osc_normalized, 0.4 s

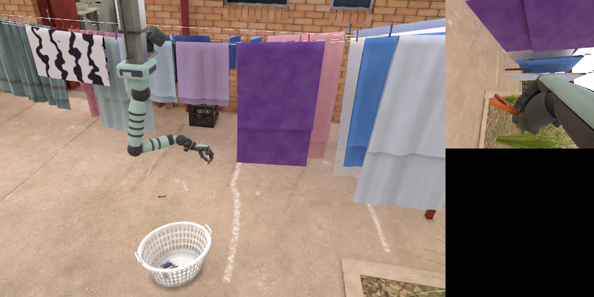R 111 -389 804, -46 -60 -65, 71 -69 14, 2, tips 15 37 124, 21 55 125, 5 53 124, -12 43 56, -28 40 51. Base. Camera -1747 -870 2068, 84 18 -52, 21 -98 1

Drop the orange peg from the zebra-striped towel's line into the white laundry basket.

[-0.355, 0.127, -0.478, 0.152, -0.007, -0.170, 1.00, 0.000, 0.000, 0.000, 0.000, 0.000, 0.000, 0.000, 0.000, 0.000, 0.000, 0.000, 0.000, 0.000, 0.000, 0.000, 0.000, 0.000, 0.000]
